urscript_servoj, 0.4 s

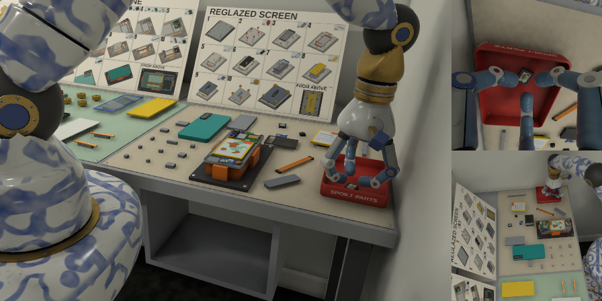R joints 27 38 -22 92 18 56 -137, 429 -331 20, -1 4 -100, 14 99 4, 25, tips 0 -20 132, 18 10 133, -18 10 132. Torso joints 433. Base. Camera -152 -419 324, 78 46 -42, 52 -85 3
servoj([0.4772, 0.6623, -0.3787, 1.6008, 0.3068, 0.9768, -2.3923])
rq_move(211)
set_thumb([0.000, -0.020, 0.132])
set_index([0.018, 0.010, 0.133])
set_middle([-0.018, 0.010, 0.132])
set_torso([0.433])
set_base([0.000, 0.000, 0.0000])

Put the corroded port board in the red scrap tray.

servoj([0.4166, 0.5872, -0.4177, 1.6991, 0.3086, 0.9529, -2.2569])
rq_move(222)
set_thumb([0.000, -0.017, 0.132])
set_index([0.015, 0.009, 0.132])
set_middle([-0.015, 0.008, 0.131])
